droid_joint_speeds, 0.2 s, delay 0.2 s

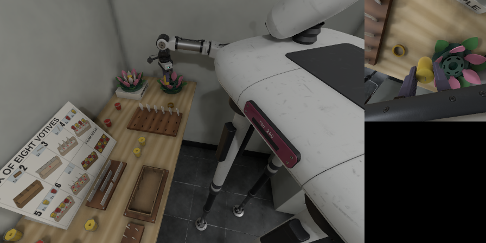R joints 20 98 -85 86 97 -95 -33, 763 228 152, 1 0 -100, 99 17 1, 31. Torso joints 658. Base. Camera -153 407 768, 65 -20 -74, -30 -95 0

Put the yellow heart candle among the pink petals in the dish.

[-0.11, -0.20, -0.11, -0.66, -0.19, 0.13, -0.56, 0.76, 0.005, 0.000, 0.000, 0.00]
